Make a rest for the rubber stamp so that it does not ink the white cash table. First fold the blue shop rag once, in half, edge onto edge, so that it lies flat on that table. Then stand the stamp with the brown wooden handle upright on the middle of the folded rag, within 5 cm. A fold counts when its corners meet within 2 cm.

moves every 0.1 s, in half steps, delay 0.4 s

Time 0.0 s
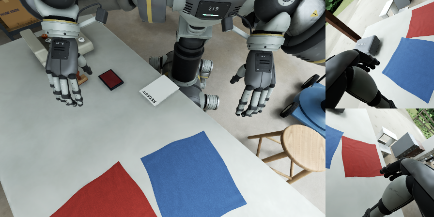C560 R450576308500600500496500400081t513490603i518589604m503590605r489590602l476588586e407570386 L548576304500600500504500600081t513510603i518411604m503410605r489410602l476412586e623555305

hold
R506506497500498500500t500503501i500497501m500496500r500496500l500497501 L500506500500498500500t500497501i500503501m500504500r500504500l500503501
R516516488500494500500t500507501i500493501m500493500r500493500l500495503 L500516500500494500500t500493501i500507501m500507500r500507500l500505503e502498501
R530532476500490500500t500510501i500490501m500490500r500490500l500493504 L498534499500490500500t500490501i500510501m500510500r500510500l500507504e502490501
R547548462500486500500t500511500i500490500m500490500r500490500 L498548499500484500500t500489500i500510500m500510500r500510500l500506503e501484498
R556560454500482500500t500510500i500490500m500489500r500490500l501494503 L500562500500482500500t500490500i500510500m500511500r500511500l501506503e497486498
R557564452500480500500t500510500i500490500m500489500r500490500l501493502e498342451 L499564497500480500500t500490500i500510500m500511500r500511500l500507502e491488495
R558568455498480499500t500511500i500490500m500489500r500489500l500490502e518340423 L499568497500480500500t500489500i500510500m500511500r500511500l500509502e486492492
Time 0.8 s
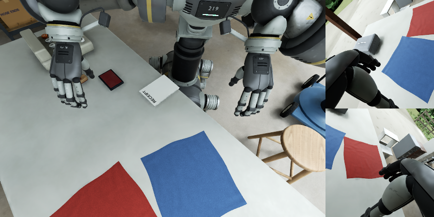C560 R453579307500600500499500400077t513495605i518583606m503584605r490584602l476584588e407569386 L548578304500600500502500600076t513505605i518417606m503416605r490416602l476416588e623555305

R563574453498478499500t500511500i500489500m500489500r500489500l500490500e534378395 L498574499500478500500t500489500i500511500m500511500r500510500l500510500e480494491
R562582452500476500500i500497500m500498500r500494500l499494499 L498582499500476500500t500492499i500503499m500502499r500505500l500506499e472496489
R560586456501474498500t500498500i500499500m500499500r500499500l499500499 L498584499500476500500t500502500i500501500m500501500r500501500l500501499e465490485
R556588458499474497500t500499500i500498500m500497500r500498500l500506499 L500586500500476500500t500501500i500502500m500502500r500502500l499495499e457488483
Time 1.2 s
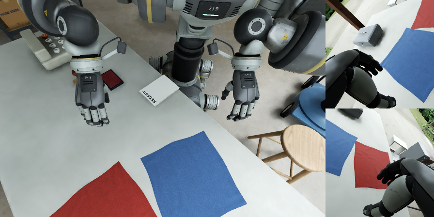C560 R464591297499600500512500401050t513508605i518570606m503570605r490571602l477574592e405545379 L548591303500600500488500599050t513492605i518430606m503430605r490430602l477426592e622552305

R554588457499476497500t500501500i500498500m500499500l500502500 L501586498500476500500t500500501i500501500m500501500l500498500e456504484
R552588461498480499500t501516497i500491498m500497499l500496500 L499586497500480500500t501483497i500508499m500503499l500504500e465530489
R547584465t500501500i500499500m500499500l500499500e541548420 L498586499t500499500i500501500m500501500l500501500e477550496
R537572471t500502500i500499500l500498500 L500574500t500498499i500501500l500503500e487546499
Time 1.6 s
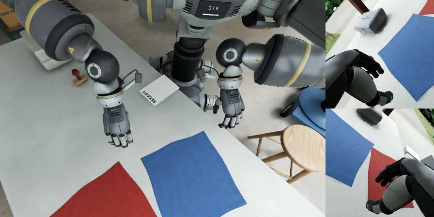C560 R477609288499600501529501404038t513514605i518564606m503565605r490564602l477567592e414527355 L548609303500600500471500596037t513486604i518436605m503435605r490436602l477433592e616551302

R525552480t499495501i500503501l500497500 L500552500t499505501i500498501m500501501l500503500
R515530490t500498500 L500530500i500499500
Ri500501500
R503502499 L500502500
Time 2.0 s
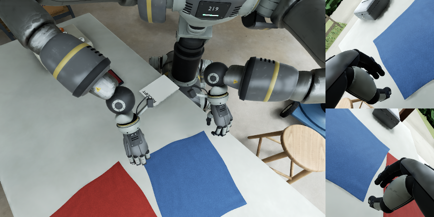C560 R487627280499600500540501408027t513521604i518559605m503562605r490561602l477567592e423534335 L547627303500600500460500592027t513479604i518440605m503438605r490438602l477433592e609556300

hold
hold
hold
R499504497500498500500 L498504499500498500500
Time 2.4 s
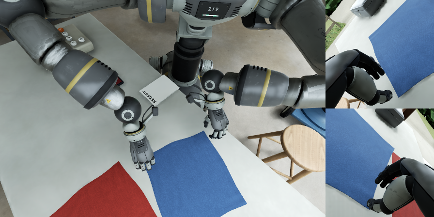C560 R490633278500600500540500408031t513518604i518561605m503562605r490561602l477564592e426540330 L548633303500600500460500592030t512482605i518439605m503439606r490438602l477437592e608561300

R497512494 L497512494
R497522489 L493522487
R497528485500498500500 L490528485
R498534487 L493534489500498500500
R499534493 L496534491e490516501
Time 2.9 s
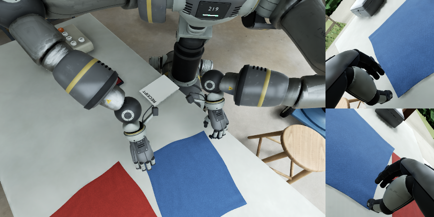C560 R490633277500600500540500408031t513518604i518561605m503562605r490561602l477564592e426541329 L547633303500600500460500592030t512482605i518439605m503439606r490438602l477437592e607561300

R499528497 L498528495e493510501
R501518498 L498516499
R500510500 L499510502
hold
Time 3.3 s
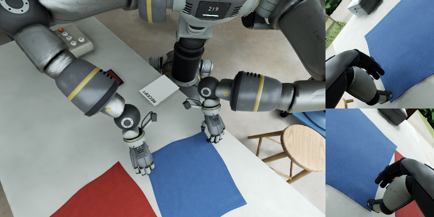C560 R489639275500600500541500409031t513518604i518561605m503562605r490561602l477564592e428544327 L546639300500600500459500591030t512482605i518439605m503439606r490438602l477437592e606565300

R500504500501500498500 L502506501500500500500t501501500
hold
Ri500501500 Lm500499500
hold
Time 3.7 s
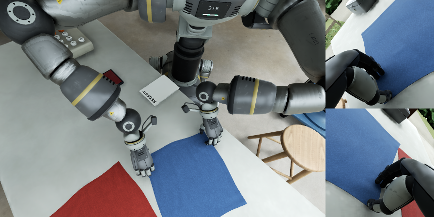C560 R490643274500600500541500409031t513518604i518560605m503561605r490561602l477564592e428548326 L545643299500600500459500591030t512482605i518439605m503439605r490438602l477437592e604566300

L500504500
Rt500501500i500499500m500499500r500498500 L501504498t501500500i500501500m500501500r500502500
R500504496t500504500i500496500m500496500r500495500l500496500 L503504495t500496500i500504500m500504500r500505500l500504500
R502504492i500496500r500495500 L505504491m500504500r500505500
R503504490t500504500i500496500m500496500r500495500l500496500 L506504490i500504500m500504500r500505500l500504500
R504504489t500504500i500496500m500496500r500495500l500495500 L507506488t500496500i500504500m500504500r500505500l500505500
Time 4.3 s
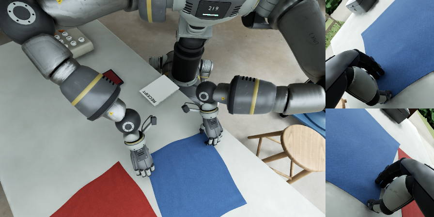C560 R490643274500600500541500409031t512517604i518561605m503561605r490561602l477564592e428548326 L545643299500600500459500591030t512482604i518439605m504439605r490438602l477437592e605566300

R504504489i500496500m500496500r500495500l500495500 L505504487t500496500i500504500m500504500r500505500l500505500
R504504489t500504500i500496500m500496500r500495500l500494500 L507504488i500504500m500504500r500505500l500505500
Rt500504500i500496500m500496500r500495500l501494500 Lt501496500i500504500m500504500r500505500l500506500
Rt500504500i500496500m500496500r500495500l501494500 Lt501495500i500504500m500504500r500505500l500506500
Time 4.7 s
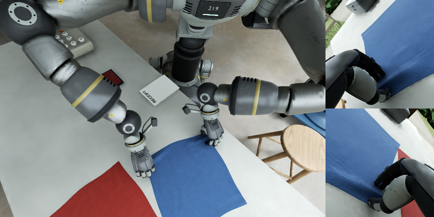C560 R490643273501600500541500409023t512520604i517555605m503556605r490555602l476559592e429547325 L546643298500600500459500591023t512479604i518444605m504444605r490444602l477441592e606566300

Rt500505500i500496500m500496500r500494500l500494500 L501506498i500504500m500504500r500505500l500506500
Rt500505500i500496500m500496500r500494500l500494500 Lt500495500i500504500m500504500r500505500l500506500
Rt500505500i500496500m500496500r500494500l500494500 Lt500495500i500504500m500504500r500506500l500506500
Rt500505500i500496500m500496500r500494500l500494499 Lt500495500i500505500m500504500r500506500l500506500
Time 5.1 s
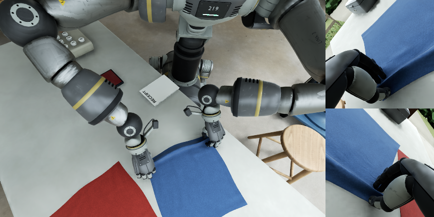C560 R491643271501600500541500409014t512524604i517550605m503550605r490549602l477552592e431547324 L547643296500600500459500591015t512476604i518449605m504449605r490451602l477448592e607565301

Rt500505500i500495500m500496500l500495499 Lt500495500i500505500m500504500r500505500l500505499
Rt500505500i500495499m500496500 Lt500495500i500505499m500504500
Rt500506500i500495499m500495500 Lt500494500i500505499m500504500
R498504499t500503500i500495499m500495500 L503504499t500499499i500505498m500505500
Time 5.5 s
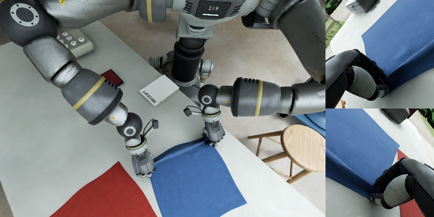C560 R491643271501600500541500409004t512529604i517545605m503546605r489542603l477544592e431547324 L547643296500600500459500591005t512471605i518454605m504454605r489457603l476456592e607565301

R500496500t501507498i500497499m500498499 L503496499t501494498i500502499m500501499
R499482502t502518494i499491496m501495497 L504482500t502484495i499507498m500503498
R500460504t503527489i498488495m501493496 L505460503t503476491i498511496m500505497
R502448505t503530487i498486494m501491496 L506448506t503473488i498514494m501507496e512466500
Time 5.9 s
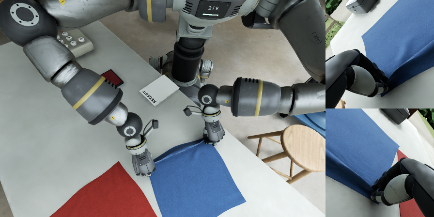C560 R491642271501600500541500409000t512530606i518543606m503543606r489538603l476540591e431547324 L547642296500600500459500591000t512469605i518457606m503458606r489461603l477460591e607565301

R502452504 L506452506e510466499
R501466503 L503466502i499516493e507476499
R502482501 L502482501
Ri498485493m499491495 Li498515493
